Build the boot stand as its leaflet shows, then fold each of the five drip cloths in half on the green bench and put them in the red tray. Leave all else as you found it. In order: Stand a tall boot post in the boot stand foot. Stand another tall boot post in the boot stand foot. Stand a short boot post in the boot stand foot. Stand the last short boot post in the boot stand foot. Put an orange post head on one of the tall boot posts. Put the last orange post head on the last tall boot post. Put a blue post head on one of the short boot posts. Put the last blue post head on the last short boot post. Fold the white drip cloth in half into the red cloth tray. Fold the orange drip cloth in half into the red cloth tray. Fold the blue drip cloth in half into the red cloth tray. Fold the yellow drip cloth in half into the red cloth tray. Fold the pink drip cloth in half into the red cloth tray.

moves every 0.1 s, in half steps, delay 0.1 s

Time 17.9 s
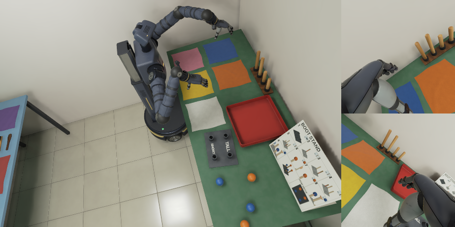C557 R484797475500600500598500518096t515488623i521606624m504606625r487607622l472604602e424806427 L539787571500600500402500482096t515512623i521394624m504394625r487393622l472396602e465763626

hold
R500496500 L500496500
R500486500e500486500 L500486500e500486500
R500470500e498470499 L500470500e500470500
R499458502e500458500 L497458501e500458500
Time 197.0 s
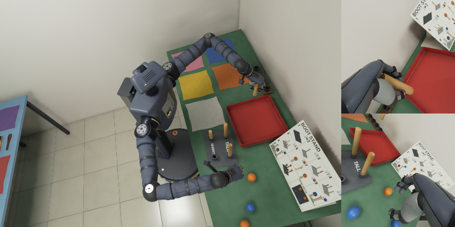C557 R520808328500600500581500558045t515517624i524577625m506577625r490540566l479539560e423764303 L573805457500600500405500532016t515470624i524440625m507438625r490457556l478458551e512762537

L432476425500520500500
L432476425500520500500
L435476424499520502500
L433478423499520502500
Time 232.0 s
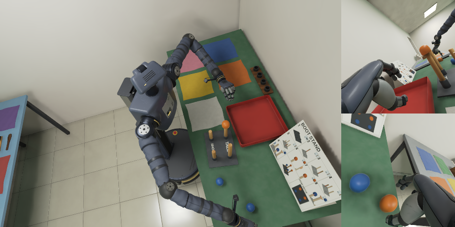C557 R531856271499600500591501459074t515502624i524591625m507591625r490540566l478540559e439779307 L535832465521563425468577556044t515483624i523424625m506423625r490460566l478461559e476780566

R497536501
R498530499
R498524499
R497518501
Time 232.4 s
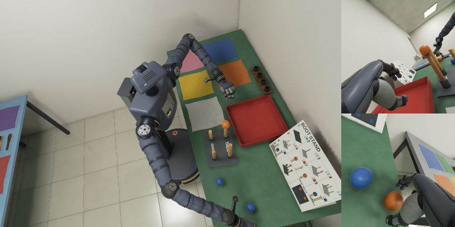C557 R530864271499600501591501459074t515502624i524591625m507591625r490540566l478540559e441783308 L535832464521563425468577556044t515483624i523424625m506423625r490460566l478461559e476780566

R500508500
R500502500
hold
hold
Rt500504500i500496500m500496500
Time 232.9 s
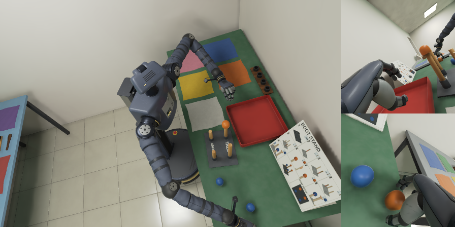C557 R530865271499600500591501459074t515502624i524591625m507591625r490540566l478540559e441785309 L535832465521563425468577556044t515483624i523424625m506423625r490460566l478461559e476780566

Rt500505500i500495500m500495500
Rt500505500i500495500m500495500
Rt500505500i500495500m500495500
Rt500505500i500495500m500495500
Rt500505500i500495500m500495500
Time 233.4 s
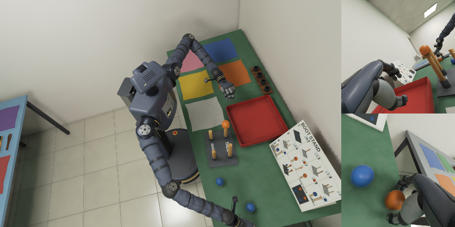C557 R530865271499600500591501459065t515507624i524586625m507587625r490540566l478540559e441784309 L535832465521563425468577556044t515483624i523424625m506423625r490460566l478461559e476780566

Rt500505500i500495500m500495500
Rt500504500i500495500m500495500
Rt500504500i500495500m500495500
Rt500504500i500495500m500495500
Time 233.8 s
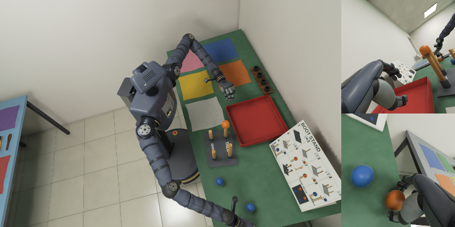C557 R530865271499600500591501459053t515512624i524580625m507580625r490540566l478540559e441784309 L535832465521563425468577556044t515483624i523424625m506423625r490460566l478461559e476780566

Rt500504500i500495500m500495500
Rt500504500i500495500m500495500
Rt500499500i500499500m500495500
Rm500495500
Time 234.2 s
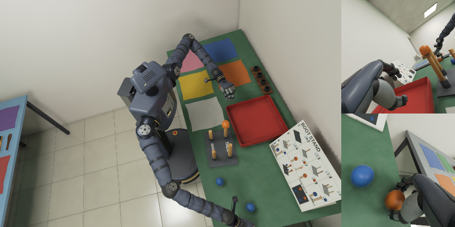C557 R530865271499600500591501459043t515516624i524575626m507574625r490540566l478540559e441784309 L535832465521563425468577556044t515483624i523424625m506423625r490460566l478461559e476780566

Rt500507499i499496499m500498499r500500499
Rt501515498i499493499m499496498r500500497l501500498
Rt501521496i499491498m499494497
Rt501519497r500500497l501501497
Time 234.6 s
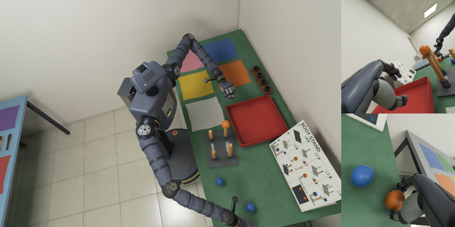C557 R530865271499600500591501459041t515517624i524573625m506572625r490540564l479540558e441784309 L535832464521563425468577556044t515483624i523424625m506423625r490460566l478461559e476780566

Ri499490498m500492498r500500497
Rl500500498
Rr500500497l500500498
R500498500t502512498i499493499m500495499r500500497l500500498
R500490500l500501498
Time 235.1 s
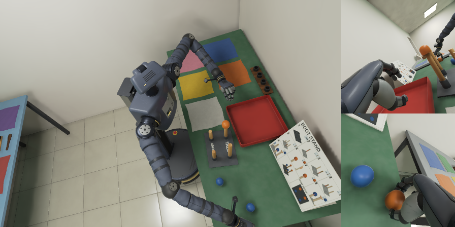C557 R530865271499600500591501459040t515517624i524573625m506572625r490540561l479540555e441784309 L535832464521563425468577556044t515483624i523424625m506423625r490460566l478461559e476780566

R500480500r500501497l500501498
R500468500i499492499l500501498
R500458500
R498446499r499501499l500501498
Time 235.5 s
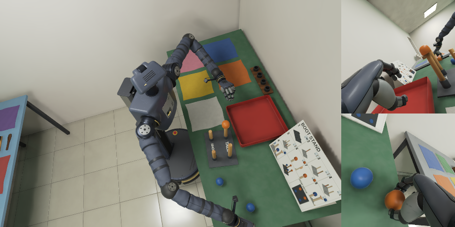C557 R530862271499600500591501459041t515517624i524574625m506572625r491541558l478541552e440782308 L535832464521563425468577556044t515483624i523424625m506423625r490460566l478461559e476780566

R499434502e485460490
R499424508
R499418519500496500500t500513498r500502499
R497418535500492500500
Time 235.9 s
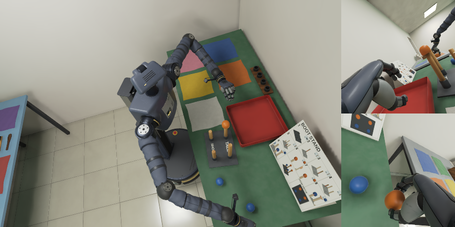C557 R530850271499600500591501459041t515517624i524574626m506572625r490541557l478542551e437775306 L535832464521563425468577556044t515483624i523424625m506423625r490460566l478461559e476780566

R497422552500490500500
R498434568500488500500
R498446578502486501500t502514498i499491498m500494498e478468496
R496452584502484501500t502516497m500493498e480474497
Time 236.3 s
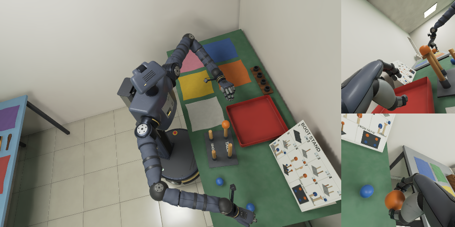C557 R530834280500600500593500464040t514517624i524574626m506572625r490543556l478542550e430768304 L534832464521563425468577556044t515483624i523424625m506423625r490460566l478461559e476780566

R495452586502484501500t502518497i499490498m500492498e482480497
R495454586500484500500e485480499
R496454584500484500500e496482500
R495454586501484503500
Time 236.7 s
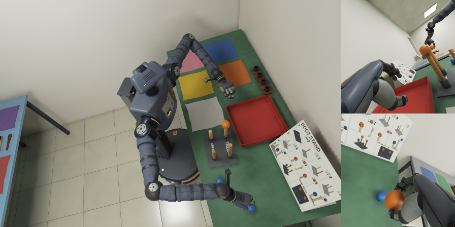C557 R529823298500600500597500475040t515517624i524573625m506572625r490543556l478542550e426762303 L535832465521563425468577556044t515483624i523424625m506423625r490460566l478461559e476780566

R497454587502484501500
R497456587500484500500
R495458588500484500500
R496462590502484501500t502516497i499491498m500493498e512476507
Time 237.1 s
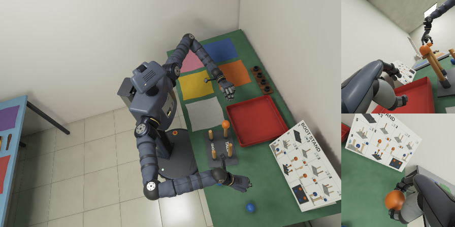C557 R528812319500600499599500488040t515517624i524573625m506572625r490543556l478542550e426759303 L535832464521563425468577556044t515483624i523424625m506423625r490460566l478461559e476780566

R495470592502484501500t502518497i499490498
R494476594500484500500t502515497i499491498m500494498
R494480594499484502500t501514498i499492498m500495498
R494486596502486501500t501513498
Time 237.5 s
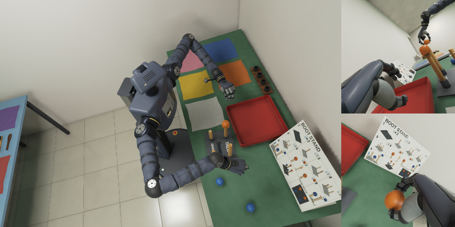C557 R527806339500600500600500500040t515517624i524573625m506572625r490543556l478542550e429755305 L535832465521563425468577556044t515483624i523424625m506423625r490460566l478461559e476780566

R494492596502486501500i499493499
R493498593500486500500m500495499e537482516
R493500587500486500500e538480519
R494504577502488501500e536486518
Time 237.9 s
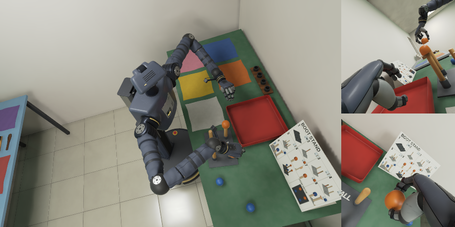C557 R525804359499600499599501510040t515517624i524573625m506572625r490543556l478542550e437752308 L535832464521563425468577556044t515483624i523424625m506423625r490460566l478461559e476780566

R495510564502490501500
R496522545
R497532525500496500500
R498532510
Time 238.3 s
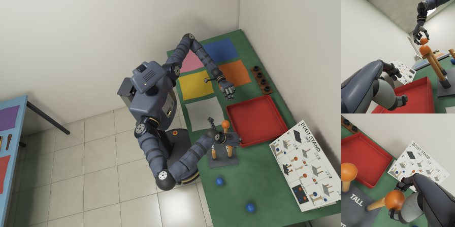C557 R524806373499600500598501517041t515517624i524574625m506572625r490543556l478542550e444751311 L535832465521563425468577556044t515483624i523424625m506423625r490460566l478461559e476780566

R499524504
R500512500
R500504500
hold
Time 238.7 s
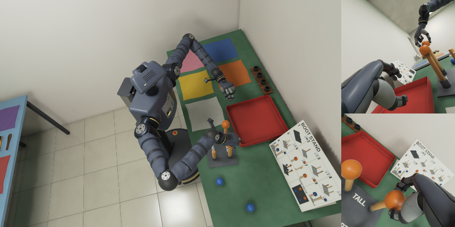C557 R524811374499600500598501519041t515517624i524574625m506572625r490543556l478542550e445753311 L535832464521563425468577556044t515483624i523424625m506423625r490460566l478461559e476780566

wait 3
R500502500
R500504500
R500506500
R500506500
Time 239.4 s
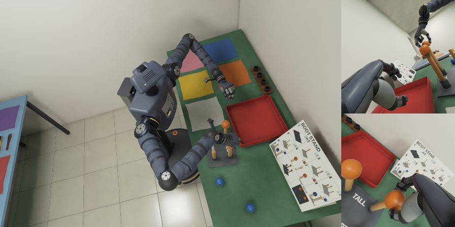C557 R524812374499600500598501518041t515517624i524574625m506572625r490543556l478542550e445753311 L535832465521563425468577556044t515483624i523424625m506423625r490460566l478461559e476780566

R498506499t502513498
R498506499
R500506500
R500508500
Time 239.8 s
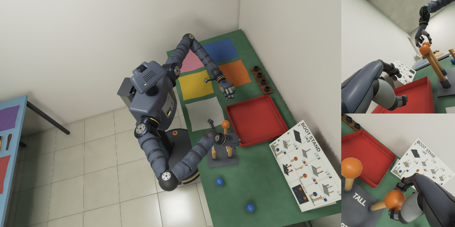C557 R524813374499600500598501518041t515517624i524574625m506572625r490543556l478542550e445754311 L535832465521563425468577556044t515483624i523424625m506423625r490460566l478461559e476780566

R500510500
R500512500
R500512500
R500512500
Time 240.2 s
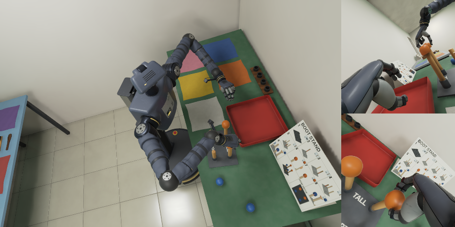C557 R524815374499600500598501518041t515517624i524574625m506572625r490543556l478542550e446755311 L535832465521563425468577556044t515483624i523424625m506423625r490460566l478461559e476780566

R500510500
R500510500
R500510500
R500512500
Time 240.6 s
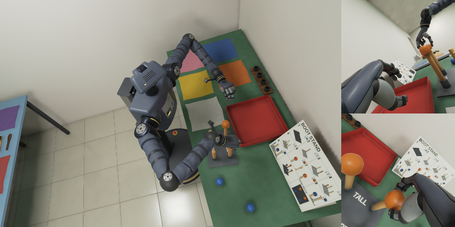C557 R524818374499600500598501518041t515517624i524574625m506572625r490543556l478542550e446756311 L535832465521563425468577556044t515483624i523424625m506423625r490460566l478461559e476780566

R498512499e503498503
R500500500i499491498e500500500
R500498500t501515498m500494498
hold
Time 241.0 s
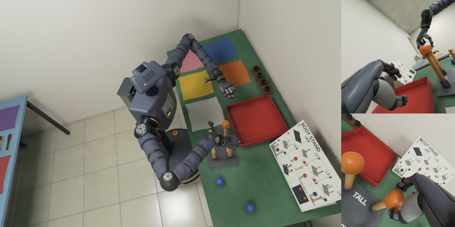C557 R524819374500600500598500518040t515517624i524574625m506572625r490543556l478542550e446756311 L534832465521563425468577556044t515483624i523424625m506423625r490460566l478461559e476780566

hold
R498500499
hold
hold
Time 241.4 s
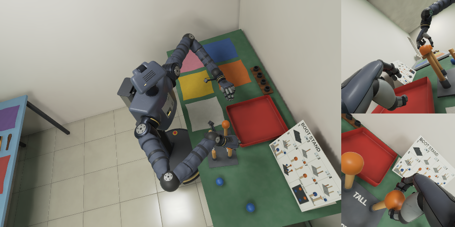C557 R524819374499600500598501518040t515517624i524573625m506571625r490543556l478542550e446757311 L534832465521563425468577556044t515483624i523424625m506423625r490460566l478461559e476780566

Rt501507499i499496499m500497499
Rt500499500i500501500m500501500
Rt500498500i500502500m500502500
Rt500497500i500503500m500503500
Rt500497500i500504500m500504500
Rt500492500i500509500m500510500r500498502l500498502
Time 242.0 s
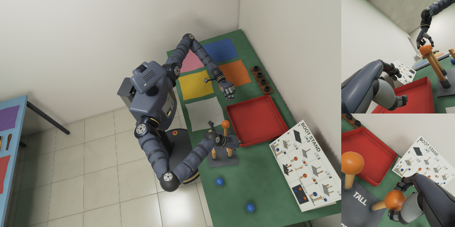C557 R524819374499600500598501518046t515514624i524576625m506574625r490543556l478542550e446757311 L535832465521563425468577556044t515483624i523424625m506423625r490460566l478461559e476780566

Rt500494500i500509500m500510500r500499504l500499503
Rm500508500r500498507l501498506
Rt500499500l501499503
Rr500500504l501498504
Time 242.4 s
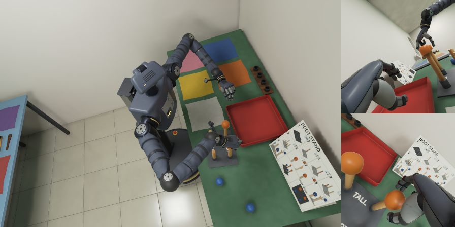C557 R524819374499600500598501518062t515508624i524585625m506584625r490541561l478540555e446757311 L535832465521563425468577556044t515483624i523424625m506423625r490460566l478461559e476780566

Rr500500502l500499503
Rr500500502l500499503
Rr500500502
Rr500500502l500500502
Rr500499501
R500504500r500499501
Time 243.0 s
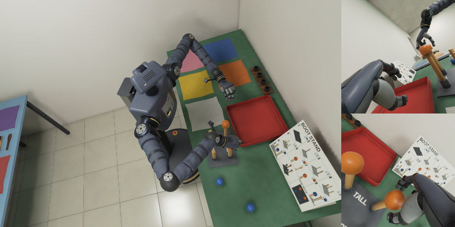C557 R524819374499600500598501518062t515508624i524585625m506585625r490541565l478539559e446757311 L535832465521563425468577556044t515483624i523424625m506423625r490460566l478461559e476780566

R501510498
R502520494
R503528493
R502532494
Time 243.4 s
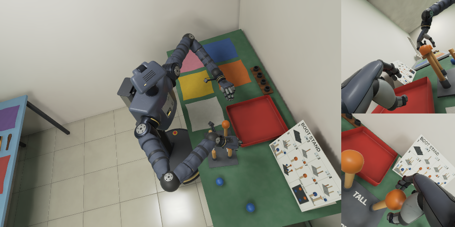C557 R524821374499600500598501518062t515508624i524585625m506585625r490540566l478539560e446758311 L535832465521563425468577556044t515483624i523424625m506423625r490460566l478461559e476780566

R501532498
R500528500
R500522500
R500514500
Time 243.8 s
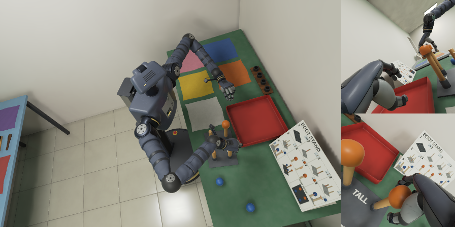C557 R525828373499600500598501518062t515508624i524585625m506585625r490540566l478539560e447761311 L535832464521563425468577556044t515483624i523424625m506423625r490460566l478461559e476780566

hold
hold
hold
R499502502
R500508500
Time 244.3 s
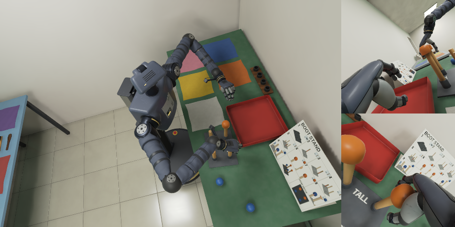C557 R525829373499600500598501518062t515508624i524585625m506585625r490540566l478539560e447762311 L535832465521563425468577556044t515483624i523424625m506423625r490460566l478461559e476780566

R500512500
R498512499
R498510499
R500510500
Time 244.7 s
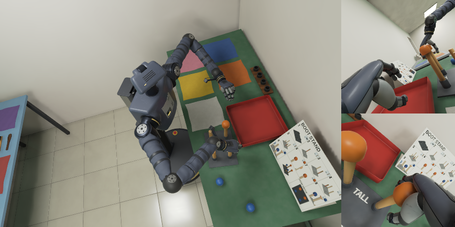C557 R525832373499600500598501518062t515508624i524585625m506585625r490540566l478539560e448764311 L535832465521563425468577556044t515483624i523424625m506423625r490460566l478461559e476780566

R500512500
R500516500t500501500
R501520498
R499524497
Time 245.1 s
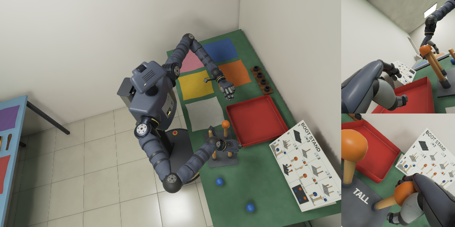C557 R525832373500600500598500519062t515508624i524585625m506585625r490540566l478539560e448764311 L534832465521563425468577556044t515483624i523424625m506423625r490460566l478461559e476780566

R499528497
R499532497e506506502
R501502496499500502500e500498500
hold
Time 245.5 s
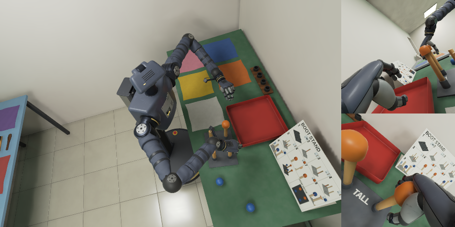C557 R525833374501600500598499519063t515507624i524585625m506585625r490540566l478539560e448765311 L534831465521563425468577555044t515483624i523424625m506423625r490460566l478461559e476780566

hold
R498504499
hold
Rt500502500
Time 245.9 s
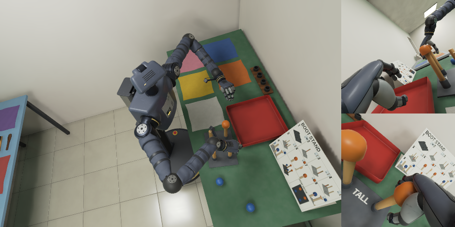C557 R525832373500600500598500519062t515508624i524585625m506585625r490540566l478539560e448765311 L534832465521563425468577556044t515483624i523424625m506423625r490460566l478461559e476780566

hold
R498500499499500502500t500496500i500505500m500505500
R496490499t500494500
R498476499t500494500
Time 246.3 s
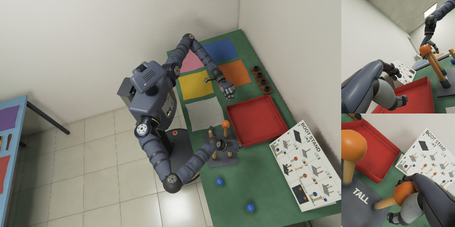C557 R525832373499600500598501519066t515507624i524588625m506587625r490540566l478539560e448764311 L534832465521563425468577556044t515483624i523424625m506423625r490460566l478461559e476780566

R500460500m500502500
R500446500t500499500
R500434500
R500422500t500501500
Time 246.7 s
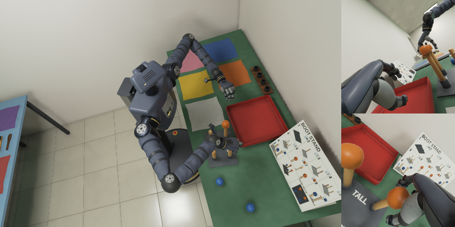C557 R525824373499600500598501519073t515502624i524590625m506590625r490540566l478539560e446761311 L535832465521563425468577556044t515483624i523424625m506423625r490460566l478461559e476780566

R499410497e488456504
R491418479499502502500e474460496
R473450447500504500500e444488479
R459482421500504500500e424508469
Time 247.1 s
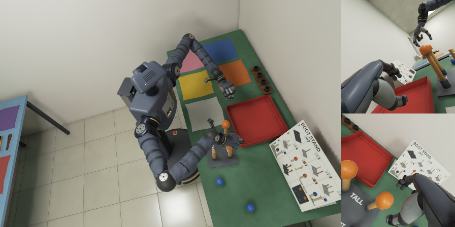C557 R524806370499600499598501518072t515503624i524590625m507590625r490540566l478539560e443753310 L535832465521563425468577555044t515483624i523424625m506423625r490460566l478461559e476780566

R454502408502506501500
R452510407502506501500
R454516408500506500500
R456524413499506502500
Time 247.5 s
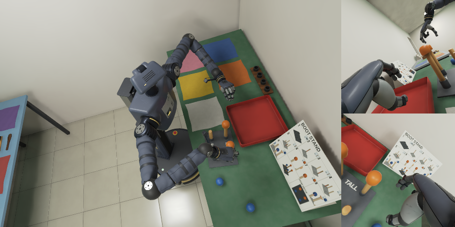C557 R514806351500600500599500514072t515503624i524590625m506590625r490540566l478539560e425757304 L534832464521563425468577556044t515483624i523424625m506423625r490460566l478461559e476780566

R458540420499506502500
R463562435
R474584456
R485596477e481520499
